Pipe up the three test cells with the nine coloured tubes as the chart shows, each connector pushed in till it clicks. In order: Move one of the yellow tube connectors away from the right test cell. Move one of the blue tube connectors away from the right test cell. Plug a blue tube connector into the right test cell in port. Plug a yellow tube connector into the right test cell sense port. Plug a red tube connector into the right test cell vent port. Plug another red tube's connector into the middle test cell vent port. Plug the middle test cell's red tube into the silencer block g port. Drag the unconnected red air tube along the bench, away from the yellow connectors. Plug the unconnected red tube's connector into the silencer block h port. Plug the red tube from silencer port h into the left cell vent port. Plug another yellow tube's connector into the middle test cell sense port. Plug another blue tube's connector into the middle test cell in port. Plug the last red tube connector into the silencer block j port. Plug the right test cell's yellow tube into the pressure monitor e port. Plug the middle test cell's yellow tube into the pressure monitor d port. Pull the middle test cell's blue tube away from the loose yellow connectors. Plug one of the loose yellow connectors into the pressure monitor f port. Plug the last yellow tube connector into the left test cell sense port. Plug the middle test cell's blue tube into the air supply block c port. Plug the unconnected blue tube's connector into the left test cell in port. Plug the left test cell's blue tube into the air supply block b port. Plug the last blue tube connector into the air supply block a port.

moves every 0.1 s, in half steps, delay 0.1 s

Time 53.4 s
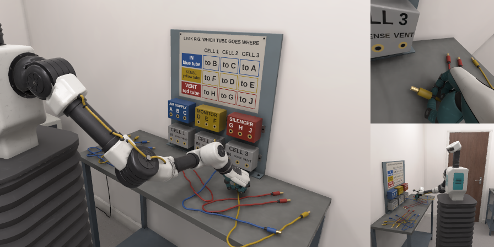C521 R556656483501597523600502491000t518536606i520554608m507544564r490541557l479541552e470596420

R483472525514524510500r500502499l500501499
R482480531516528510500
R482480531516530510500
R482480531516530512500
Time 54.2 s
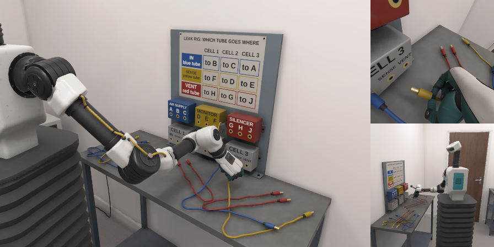C521 R550648495500590543586522455000t517535606i519555608m507545563r490542556l478542551e470598427

R482480527516528512500
R485488524514526510500
R491498523513524508500
R503520522
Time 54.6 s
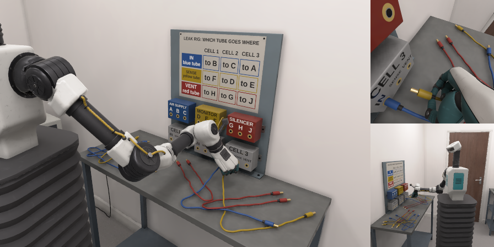C521 R547646500503585552574533442000t517535606i519555608m507545563r490542556l478542551e469599432

R511530519502506502500
R506522511t501505498m500500501
R501504504500500500500t501506497i501495497
Rt501505498i501496498m500501500
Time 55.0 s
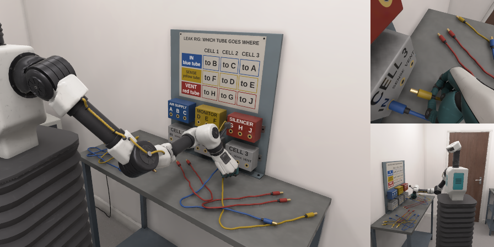C521 R549651503503585553573535441000t517536606i519555608m507545564r490542556l478542551e468600437

R498496498
hold
hold
hold
R503500506502512502500
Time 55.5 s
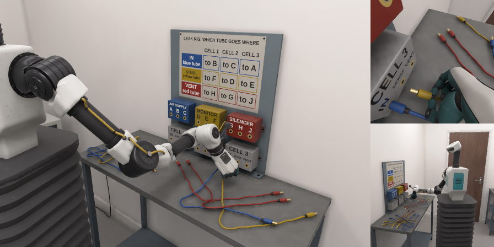C521 R549651503503585553573535441000t517536606i519555608m507545563r490542556l478542551e468600438

R508502513505524503500
R508502517506526503500
R506502515505522503500
R503500510502514502500
